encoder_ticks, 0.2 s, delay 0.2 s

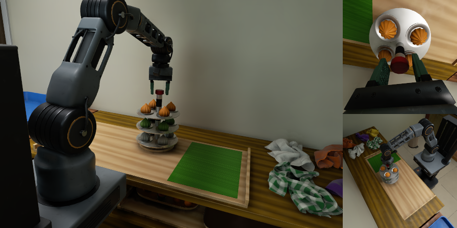R joints 6 24 85 0 71 -31, 546 -50 263, 0 -1 -100, -42 91 0, 51. Torso joints 508. Base. Camera -344 -404 466, 91 30 -30, 33 -94 7
2114,2316,3017,2044,2859,1701,51,508,0,0,2048

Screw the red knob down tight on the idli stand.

2113,2298,2947,2043,2946,1705,58,508,0,0,2048
